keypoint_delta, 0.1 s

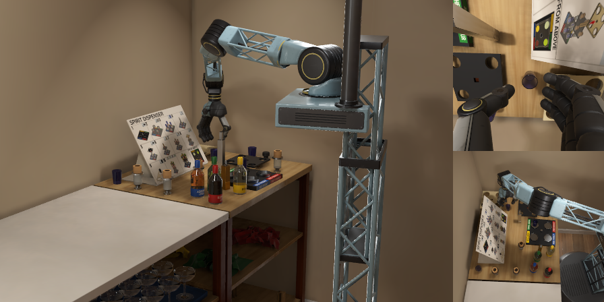R -50 711 3111, 1 100 -2, -85 2 52, 54, tips 0 -40 176, 30 37 178, 0 38 178, -30 37 178. Base. Camera 827, 0 24 97, 100 -1 0

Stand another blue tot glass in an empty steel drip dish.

R499519503500501498495500507t500500500i500500500m500500500r500500500 B500500500
